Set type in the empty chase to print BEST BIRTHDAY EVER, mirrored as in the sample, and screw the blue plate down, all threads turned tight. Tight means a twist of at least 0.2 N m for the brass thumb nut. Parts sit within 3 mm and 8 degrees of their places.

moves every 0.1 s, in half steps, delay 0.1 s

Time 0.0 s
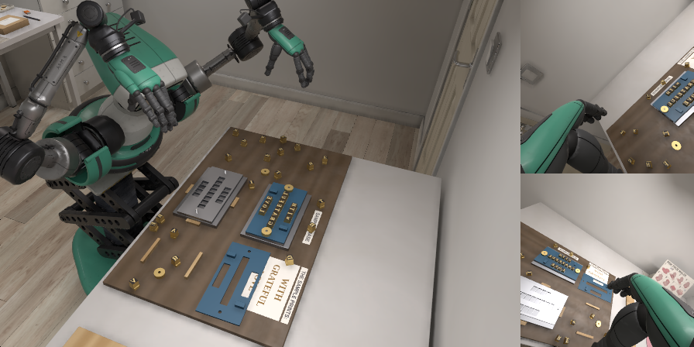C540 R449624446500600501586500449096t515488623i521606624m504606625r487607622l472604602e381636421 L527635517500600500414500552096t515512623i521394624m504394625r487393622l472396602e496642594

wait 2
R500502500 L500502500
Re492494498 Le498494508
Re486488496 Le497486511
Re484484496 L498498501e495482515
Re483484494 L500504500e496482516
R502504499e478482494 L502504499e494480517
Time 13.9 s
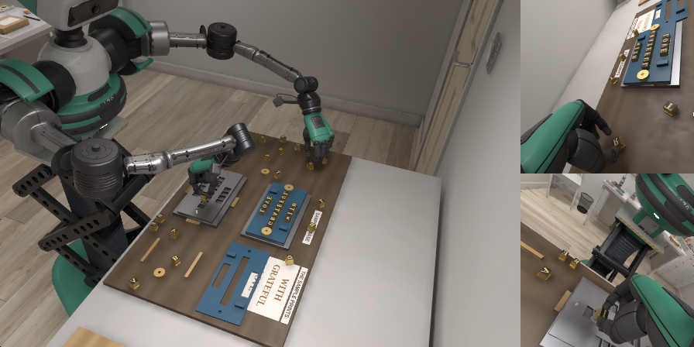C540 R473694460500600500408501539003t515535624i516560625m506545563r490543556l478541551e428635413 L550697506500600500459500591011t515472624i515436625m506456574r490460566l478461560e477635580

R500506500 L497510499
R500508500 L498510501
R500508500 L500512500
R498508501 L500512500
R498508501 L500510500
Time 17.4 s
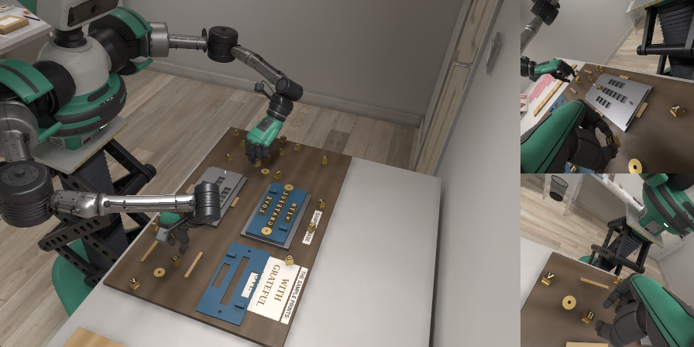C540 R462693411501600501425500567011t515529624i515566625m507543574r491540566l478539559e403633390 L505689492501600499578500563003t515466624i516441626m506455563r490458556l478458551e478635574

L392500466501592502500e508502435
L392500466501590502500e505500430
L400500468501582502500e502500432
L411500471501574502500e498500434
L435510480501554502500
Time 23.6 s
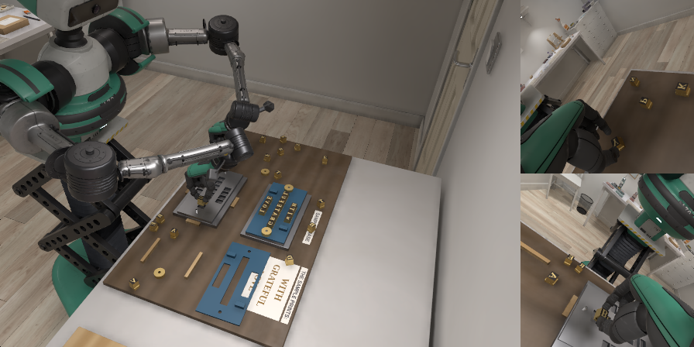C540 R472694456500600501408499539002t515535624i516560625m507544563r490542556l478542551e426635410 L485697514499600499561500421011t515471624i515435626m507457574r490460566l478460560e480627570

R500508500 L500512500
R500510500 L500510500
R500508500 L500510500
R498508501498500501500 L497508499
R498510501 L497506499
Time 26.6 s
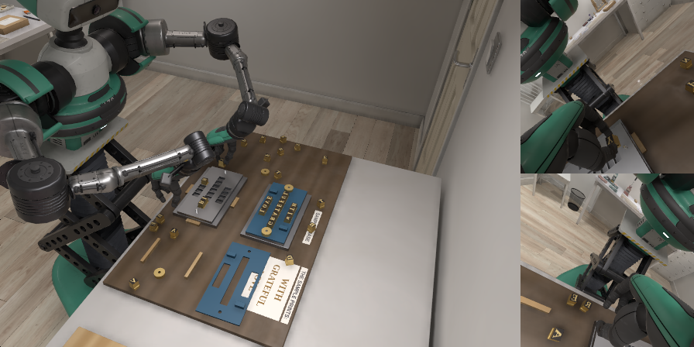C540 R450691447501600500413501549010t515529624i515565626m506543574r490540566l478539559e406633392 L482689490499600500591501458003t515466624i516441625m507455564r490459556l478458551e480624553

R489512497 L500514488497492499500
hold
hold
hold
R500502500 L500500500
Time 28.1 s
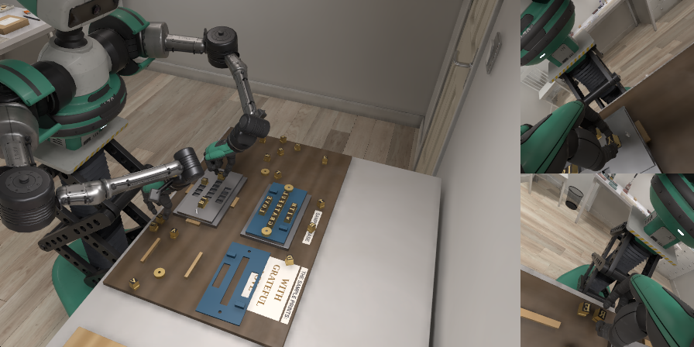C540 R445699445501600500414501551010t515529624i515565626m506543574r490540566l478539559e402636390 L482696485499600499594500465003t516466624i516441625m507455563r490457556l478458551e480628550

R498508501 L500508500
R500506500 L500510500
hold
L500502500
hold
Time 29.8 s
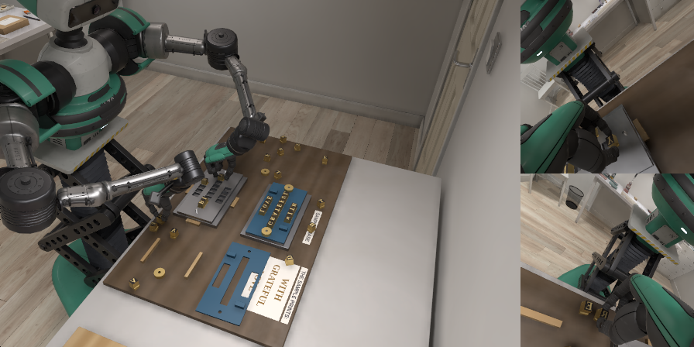C540 R445701445501600500414501551003t515533624i516559625m506544572r490540564l479539557e402637391 L481699485500600499594500465010t515471624i515436626m507456565r490458557l478459551e480629550

R498482501m500500497l501500498 L500486500l501501506
R500456500t501511497m500500497r500500497l500500498 L500470500m500500505r500502503
R501440502500506500500 L507464508500496500500m500500502r500502504l500501504e502478511
R505440504500518500500m500500497r500501497l500500498e491474493 L516468519500490500500m500500502l500500502e502478522
R512458509500536500500e486480492 L535480540500480500500r500500502l500500501e503488540
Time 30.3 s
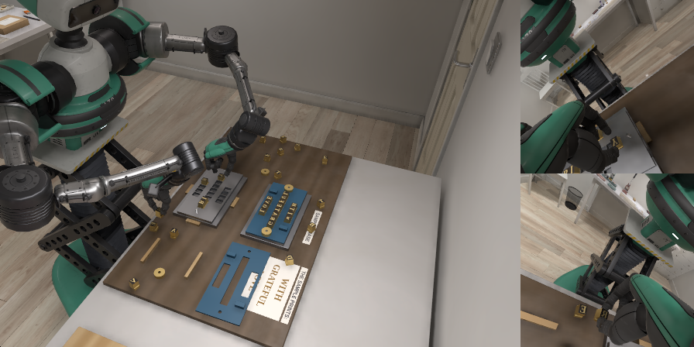C540 R446693445501600500415501552003t515534624i516559625m506544567r490540560l479540554e402635390 L482694486500600499594500466011t515471624i515434626m506457573r490461563l479461558e480627551

R520482514500556500500m500500497r500501498l500501498e478492490 L555490562500470500500r500499501e502496562
R525498518501572502500e469502486 L575500584500460500500r500499501e500502574
R528500520500584500500e462500483 L586500595500454500500r500499501e496502579
R530498519500588500500m500501498r500501499l500501499e458498483 L593500603500450500500e493502574
R530498519502590499500e454496485 L592498604500450500500e490504566
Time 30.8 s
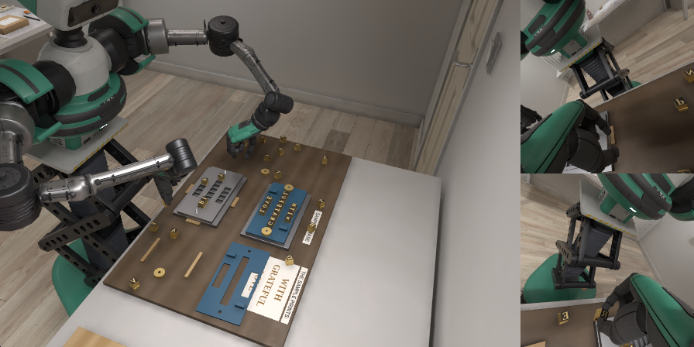C540 R451688449500600499453501589003t515534624i516559625m507544564r490541557l478540552e396632387 L498691503500600499600500495011t515471624i515434626m506457574r490460565l478461559e480625567

R530500519502590499500 L592498604500450500500e490506550
R528500520499590498500t502511497r499501499l500501499 L592500604502450499500e493508535
R530500519499592498500 L587500597502454499500e495508519
R530500519501592497500 L578500584502460499500e497512506
R528500520501588497500 L557508561502470499500e501512495
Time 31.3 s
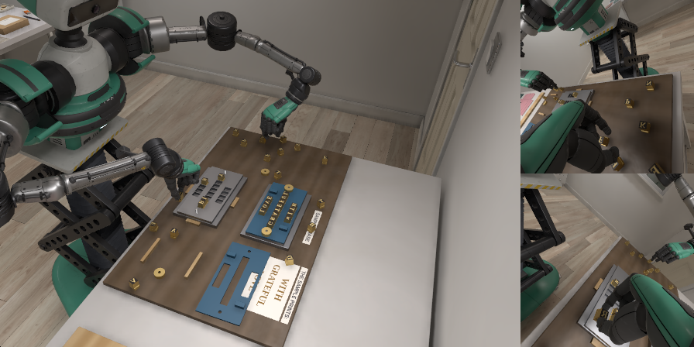C540 R459688454500600499534501594003t515534624i516559625m507545562r490542556l478542551e386630384 L522691531500600499592501540011t515471624i515434626m506457574r490460566l478461559e478627579

R527498519499584498500 L536520537502482499500
R527498519500584500500e523516507 L518520519502490499500
R528500520500586500500
R531500521499590498500
R533498520498590497500 L499500498
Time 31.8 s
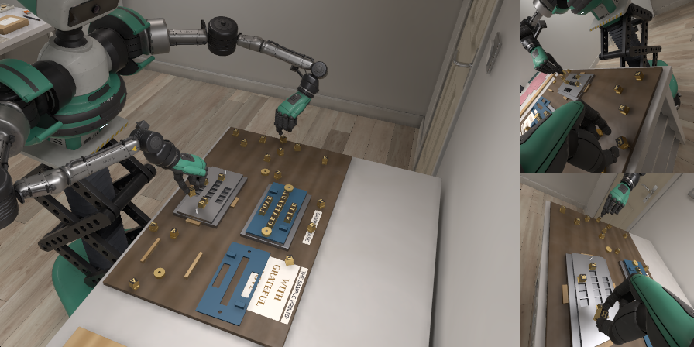C540 R466688459498600500591502542003t515534624i516559625m507545562r490542556l478542551e389631385 L531695541500600500583501555011t515471624i515434626m506457574r490460566l478461559e478630577

R532498518498586497500
R529498518496580498500e590512547
R523506515496564498500e576510546
R514518508497542499500e551512535
R508520505497524499500
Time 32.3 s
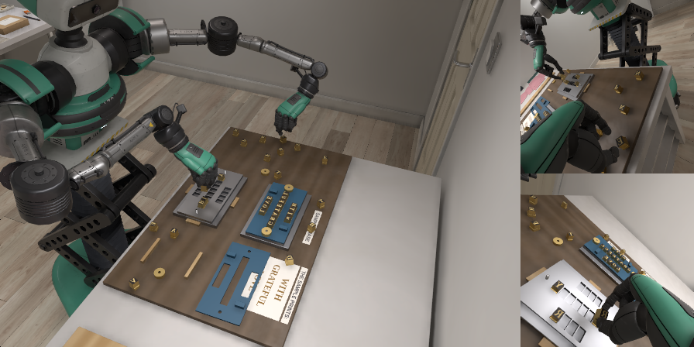C540 R474689464500600500596500471003t515534624i516559625m507545562r490542556l478542551e410635395 L531695541500600500584500555011t515471624i515434626m506457574r490460566l478461559e478630577

hold
L500498500
hold
hold
R499502498 L498502501
R499506498501500502500 L497506502
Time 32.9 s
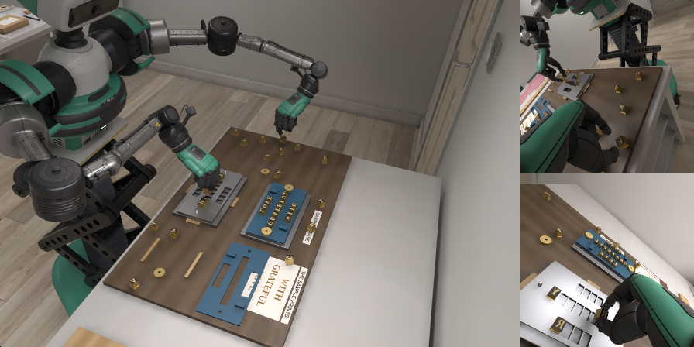C540 R475691464500600499592500461003t515534624i516559625m507545562r490542556l478542551e414637398 L531695541500600500584500555011t515471624i515434626m506457574r490460566l478461559e478630577

R499508498 L498508504499502498500
R500508500501500502500 L498510504
R500508500 L496510505500502500500
R500506500 L495510503
R500506500 L497510502
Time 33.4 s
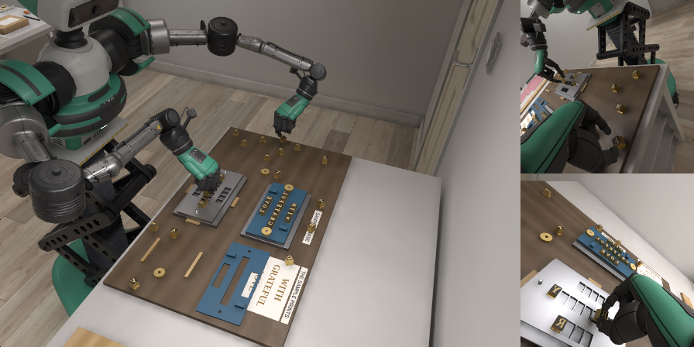C540 R475693464499600500592501461003t515534624i516559625m507545562r490542556l478542551e413638398 L531697542501600500584500554011t515471624i515434626m506457574r490460566l478461559e478631579

R500508500 L498510501
R500508500 L498510501
R500508500 L500510500
R498508501 L500510500
R497508499 L500510500
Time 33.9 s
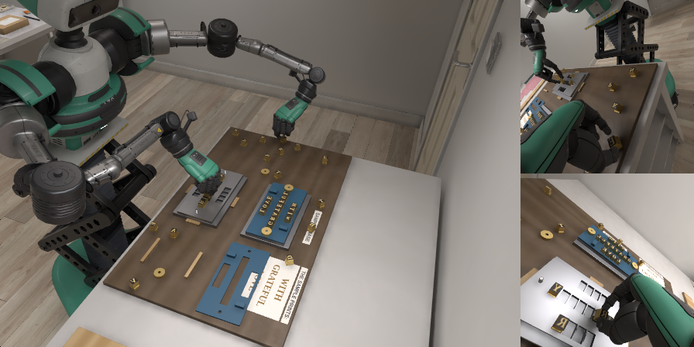C540 R475696464499600500592501461003t515534624i516559625m507545562r490542556l478542551e413639398 L530700542500600500584500554011t515471624i515434626m506457574r490460566l478461559e478632578

R499510498 L500506500
R500508500 L500502500
hold
hold
hold
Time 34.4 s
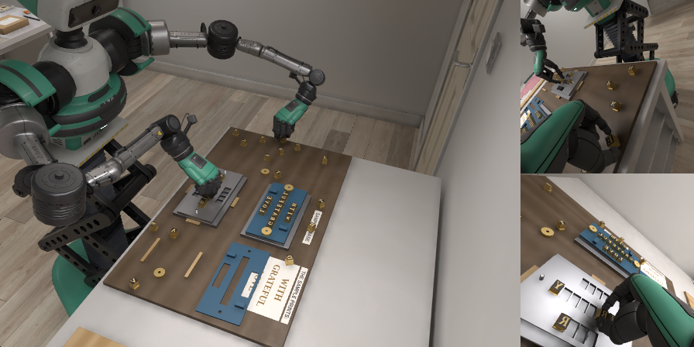C540 R475698464499600500592501461003t515534624i516559625m507545562r490542556l478542551e413640398 L530701542500600500584500554011t515471624i515434626m506457574r490460566l478461559e478633578

Rt501506498i501495498 Lt499495500i500506500
Rt500501500i500499500
Rt500499500i500501500 Li501506500
Rt500498500i500501500 Lt500496500i501507500
Rt500498500i500502500 Lt501498499i501504499
Rt500497500i499503500 Lt501494498i501507497m500500499r500500499l500500499
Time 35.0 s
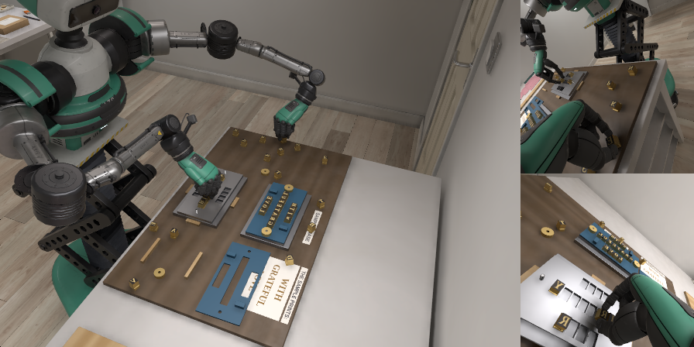C540 R475698464499600500592501461006t515532624i516561626m507545562r490542556l478542551e413640398 L530701542500600500584500554004t514467625i516440627m506457574r490460566l478461559e478633578

Rt500497500 Lt502489496i502511495m500500497r500500497l501500497
Ri499503500m500499505r500500503l501498503 Lt501488496
Rm500499504r500499503l500499503 Lm500500497r500500497
Rm500499508r500498507l501498506 Lm500500497r500500497l501500498
R500490500m500500505r500500504l500499503 L497486499m500500497l500500498
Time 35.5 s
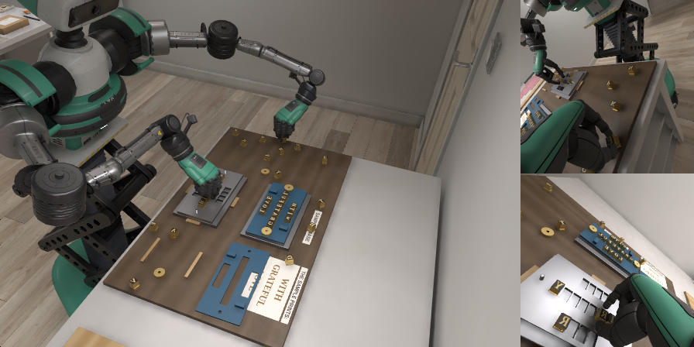C540 R475698464499600500592501461011t515529624i515565626m507544566r490542559l478541553e413640398 L530702542500600500584500554002t515466624i516441625m506457570r490460562l479461556e478633578

R500474500r500499503l501498504 L497462499m500500497r500500497l500500498
R498464497500496500500m500500502r500500502l501499503 L495442496500496500500t502490497m500500497r500500497l500500498
R494466490500488500500m500500502 L487436487500488500500e492466530
R488476479500474500500r500500502 L473452470500474500500m500500497r500499498l500499498e484468547
R480488466500458500500m499500502r500500502l500500501 L454476450500456500500e472480567
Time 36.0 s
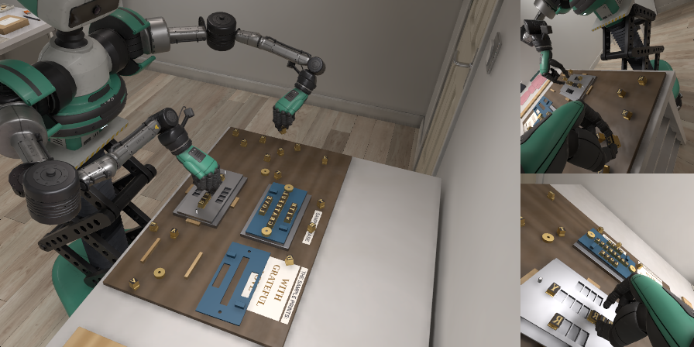C540 R474691463499600500594501467011t515528624i515565626m507544572r490541564l479539559e412637396 L529690540501600500581500559003t515466624i516441625m506457566r490460559l479461553e477628582

R473496451500442500500m499500502 L435494429500438500500e464486577
R467502436501426502500 L419500411500424500500m500499498r499499499l500499499
R465500433503420501500r500500501 L414498405498418501500
R467500436502424499500m500500501e393474472 L418500412498422501500
R472498440502430499500 L428500417497428499500m500499499r500499499l500499499e476476530
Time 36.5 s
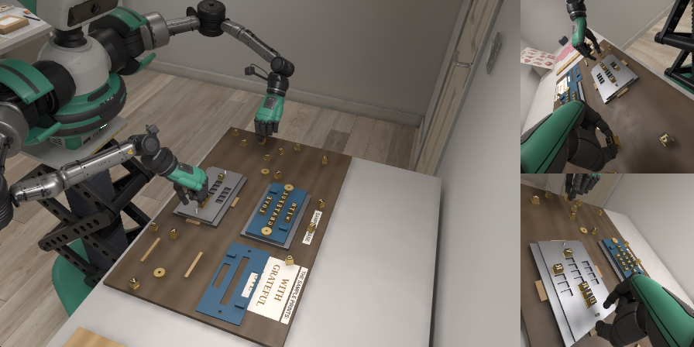C540 R466691448498600499597502526011t515528624i515565626m506543574r490541566l478539559e386633384 L510689519500600502532498595003t515466624i516441625m506456563r490459557l478459552e467624600

R477498446502438499500 L437500428497436499500e488470512
R479498452502446499500 L444498436497444499500e497472499
R479500457500450500500 L447500441498450501500
R480498458500450500500 L449498442498450501500e511482479
R479500457501448502500 L448500443500448500500e519498470
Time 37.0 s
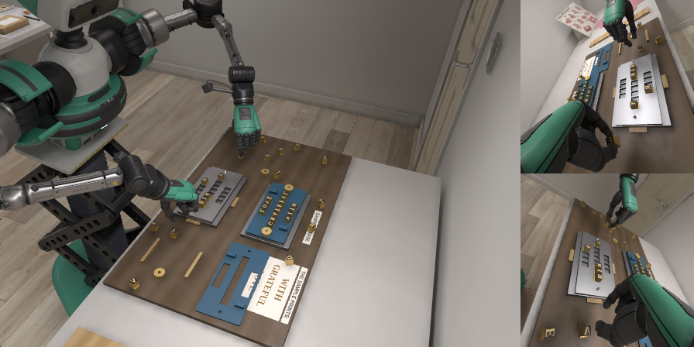C540 R460690434500600499570501571011t515528624i515565626m506543574r490541566l478539559e371630382 L494689501500600501479499598003t515466624i516441625m506455562r490458556l478458551e465618603

R479500457501448502500 L447500441499448498500e528512460
R479500457502446499500 L448500440499446498500e535524449
R474500448500436500500 L441500428500436500500e549542413
R469498435500424500500 L428498413500424500500e557544364
R465500425500414500500 L425498412499424498500
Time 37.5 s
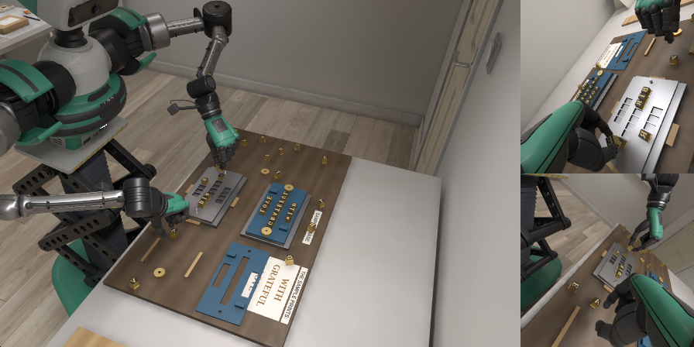C540 R454690422500600499525501597011t515528624i515565626m506543574r490541566l478539559e370630382 L479689484499600501433499574003t515466624i516441625m506455562r490458556l478458551e474622589

R463500422500410500500 L433496421498432497500
R462500425498410501500e541498503 L449508442499448498500
R463500426498412501500e537490504 L467522464500466500500
R469498435498420501500e533490504 L484520484500484500500
R475500445497434502500
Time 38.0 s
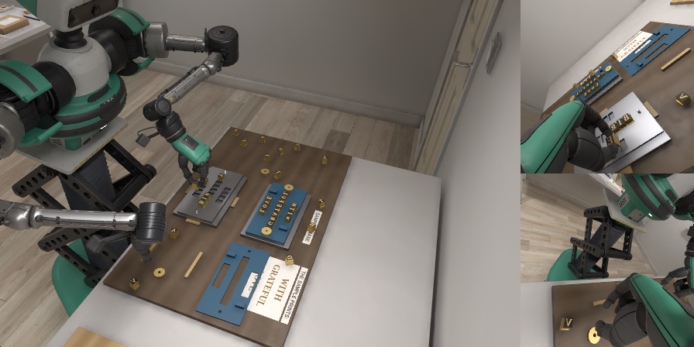C540 R444690402501600501448500586011t515528624i515565626m506543574r490541566l478539559e379630382 L465691468499600500406500535003t515466624i516441625m506455562r490458556l478458551e481629554

R481510460497452502500
R486524473497468502500 L501500502500500500500
R492522486497482502500 L500500500
R497510495497494499500
hold
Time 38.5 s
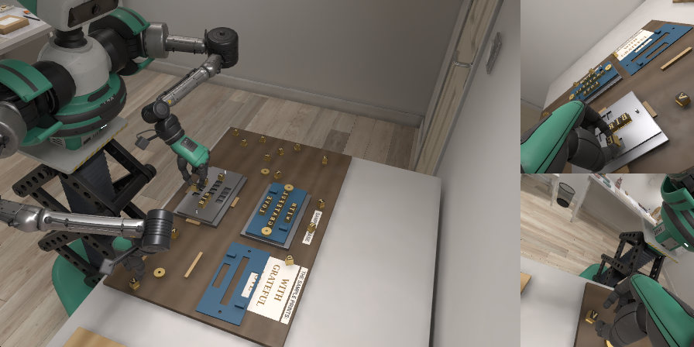C540 R440694394500600500423500564011t515528624i515565626m506543574r490541566l478539559e382630383 L465692468500600500406500534003t515466624i516441625m506455562r490458556l478458551e480629552

hold
hold
R500502500 L500502500500498500500
R499508498 L501506502500496500500
R496510498 L501508502500496500500
R496510498500498500500 L501508502
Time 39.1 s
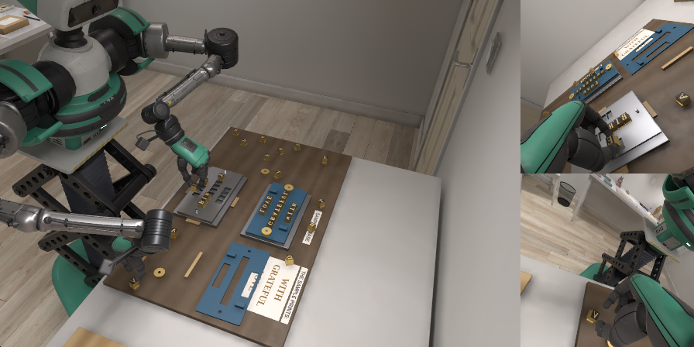C540 R440695394501600500424501565011t515528624i515565626m506543574r490541566l478539559e382631383 L465692468500600500406500533003t515466624i516441625m506455562r490458556l478458551e480630552

R496510498 L498506501
R497512499 L498506501
R499512498 L498508501
R500510500 L500508500
R500510500 L500508500
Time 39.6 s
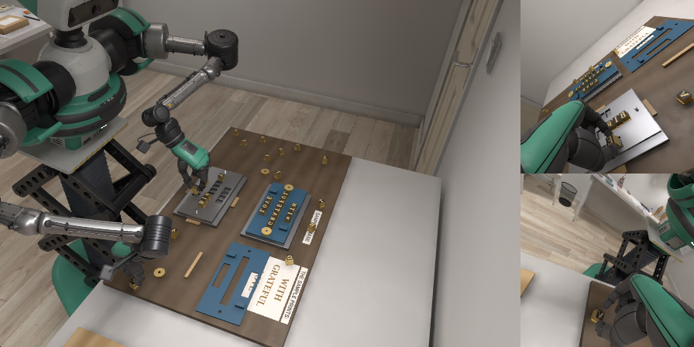C540 R440698393501600500423501564011t515528624i515565626m506543574r490541566l478539559e382632383 L465695468500600500405500532003t515466624i516441625m506455562r490458556l478458551e480631552

R500510500 L500508500
R500510500 L500508500
R498508501 L500510500
R498506501 L500510500
R500502500 L500506500
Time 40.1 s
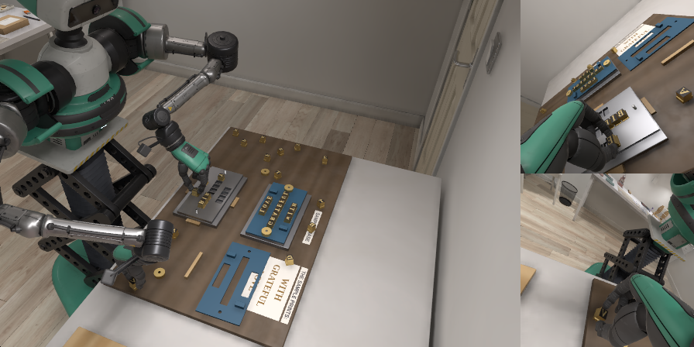C540 R440701393501600500423501564011t515528624i515565626m506543574r490541566l478539559e382632383 L465697468500600500405500532003t515466624i516441625m506455562r490458556l478458551e480632552

hold
hold
Rt500502500i500496500 Lt502491498i501508498r500499500
Rt500505500i501494500 Lt501497499i500503499
Ri501494500 Lt500501500i500499500r500501500
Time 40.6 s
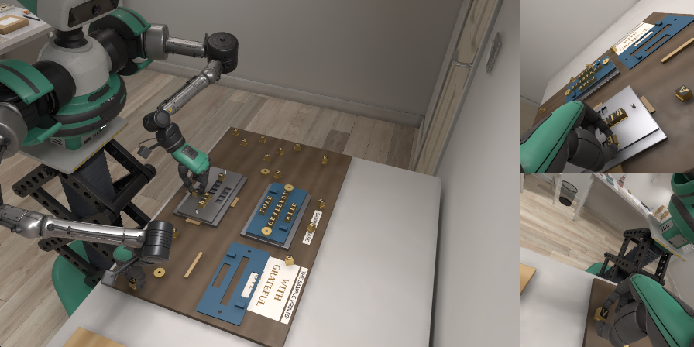C540 R440701393501600500423501564009t515529624i515564626m506543574r490541566l478539559e382633383 L465698468500600500405500532004t516466624i516441626m506455562r490457556l478458551e480633551

Rt500504500i501493500 Lr500501500
Rt500504500i500498499 Lt500502500i500498500
Rt500503499i500495498 Lt500502500i500498500
Rt501508498i501491497m500500497r500500498l501501498 Lt500503500i500497500
Rt501511496i502487496r500500497 Lt500502500m500500502r500501502l500501501
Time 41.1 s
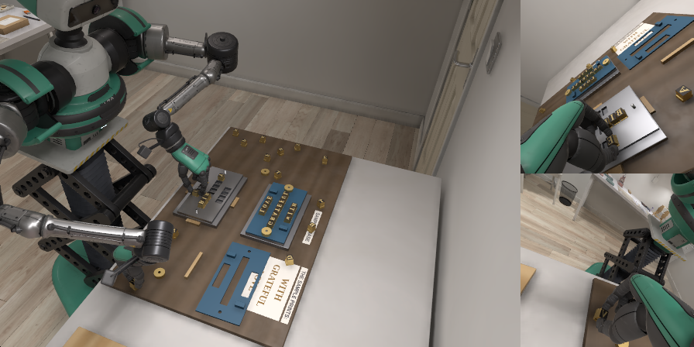C540 R440701393501600500423501564004t515533625i516559626m506543574r490541566l478539559e382633383 L465698468500600500405500532008t515469624i516438626m506455562r490458556l478458551e480633551

Ri502489496m500500497l501501497 Li499498500m500503504r500502503l501503503
Rt501513496i502488496m500500497r500500497 Lt500501500m500501508r500501506l500501504
R500496500m500500497r500500497l501500498 L498498501i499499500m500501507l500501503
R500476500m500500497l500500498 L498484501m500500505r500500503l500500502
R498452501m500500497r500500497l500500498 L501468502m500500504r500500502l500500502e501478502
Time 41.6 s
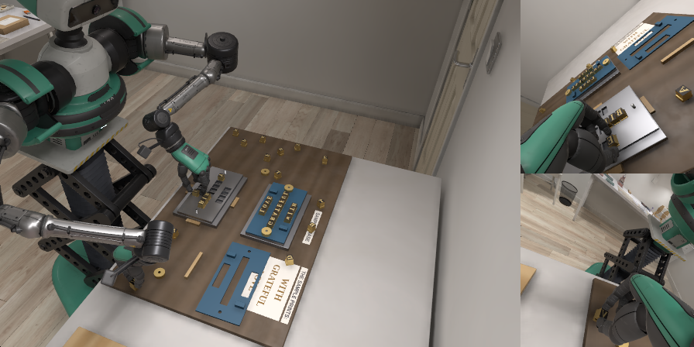C540 R440700393501600500423501564003t515533624i516558626m506544569r490541561l479540556e382633383 L465698468500600500405500532010t515471624i515435626m507457570r490460562l478460555e480633551

R501440509500506500500 L510464508500498500500r500500502
R505440516500516500500m500500497r500501497l500501498 L519470517r500500502l501500502
R511462531501532502500 L538482533500494500500m500500502r500500502
R517484548501548502500m500500497r500501498l500501498e487492498 L560492551500490500500r500500502l500500502
R524498565500566500500e477494497 L583498570500488500500l500500502
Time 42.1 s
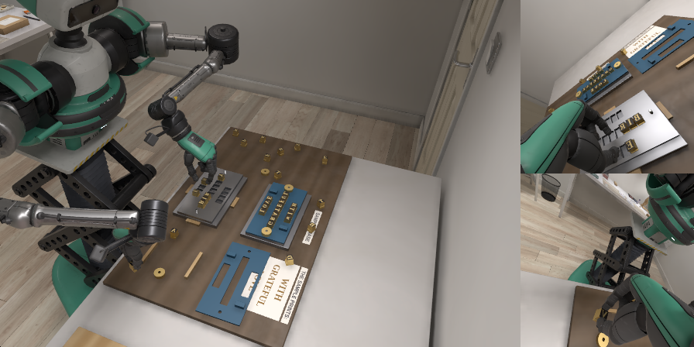C540 R441688398500600500435500576003t515533624i516558626m506544566r490541558l478541553e380630382 L471691473500600500404500529011t515471624i515435626m507457574r490460565l479460557e481628557

R527500577500580500500m500501498r500501498l500501498e470498497 L597500582500488500500
R529500585500588500500 L604500590500486500500
R530498587502590499500 L606498589500484500500l501501501
R530500587502590499500 L607500590500484500500e472494582
R529500585502590499500 L606500589502486499500e471492573
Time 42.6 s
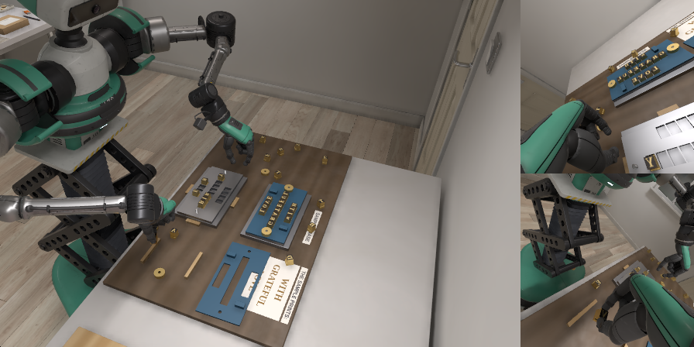C540 R449688419499600499504501600003t515533624i516558626m506545563r490542556l478542551e372629382 L498691495499600500401499517011t515471624i515435626m507457574r490460566l479461560e477627583

R528500583501588497500 L602498586502486499500e472496558
R528500579501584497500 L596498580500486500500e475500547
R525498574501576497500 L589498575499486498500e479500536
R522500568501570497500 L583500570499488498500e485500525
R523500566499568498500 L579498563499490498500
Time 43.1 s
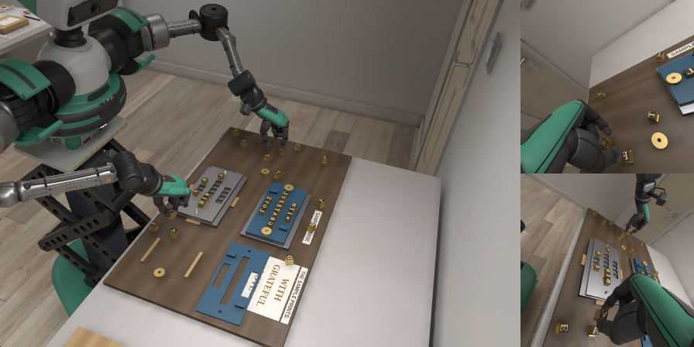C540 R456688439499600499571501570003t515533624i516558626m506545563r490542556l478542551e368629382 L524691517500600500400500504011t515471624i515435626m507457574r490460566l479461560e470627597

R523500566500568500500 L568500555502490499500
R524498567500568500500e577526508 L559500549502490499500
R525498569499572498500e599538518 L549504540500492500500
R529500576499580498500e632536536 L537516531
R531498577500582496500e650526558 L524522521499498498500
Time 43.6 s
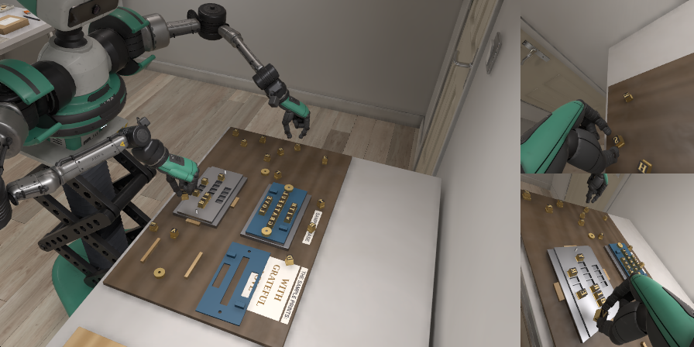C540 R462688457499600499599501514003t515533624i516558626m506545563r490542556l478542551e385633384 L540691530499600500400499496011t515471624i515435626m507457574r490460566l479461560e468627600

R527500565499572498500e638512569 L511516510
R519504552497556499500e607506567 L502504503
R510514533497538499500e568514553
R505520520500522500500e537516531
R502514508e515508514
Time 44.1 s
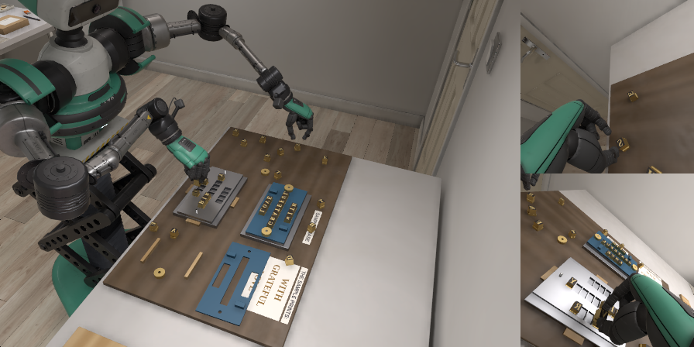C540 R468690471500600500593500463003t515533624i516558626m506545563r490542556l478542551e415637399 L542694532500600500400500496011t515471624i515435626m507457574r490460566l479461560e468628600

R501504502500502500500
hold
hold
R497502499 L499500498502498499500
R499506498500502500500 L498504497
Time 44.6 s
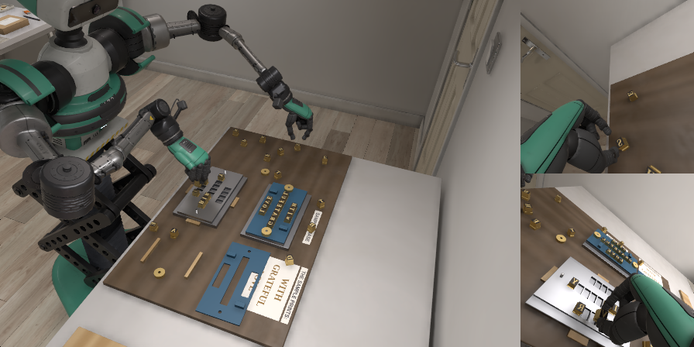C540 R468691472500600500592500461003t515533624i516558626m506545563r490542556l478542551e417638401 L542694532500600500400500495011t515471624i515435626m507457574r490460566l479461560e468628600

R499510498500506500500 L498510497
R499510498 L500510496500498500500
R500508500 L500510496
R500508500 L498510497500498500500
R500508500 L499510498
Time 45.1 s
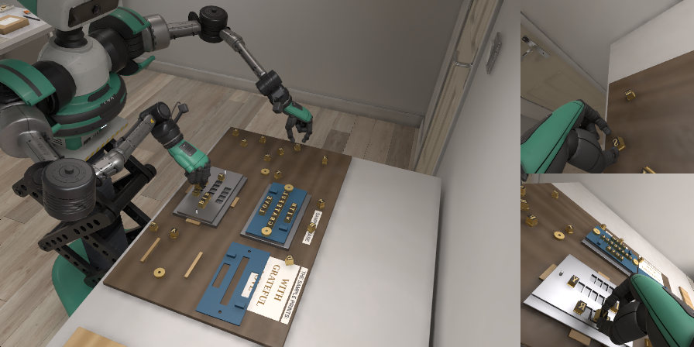C540 R468694471500600500591500458003t515533624i516558626m506545563r490542556l478542551e417640401 L542697531500600500400500494011t515471624i515435626m507457574r490460566l479461560e469629599

R500508500 L499510498
R498508501 L500512500
R498508501 L500512500
R500508500 L500510500
R500508500 L498508501
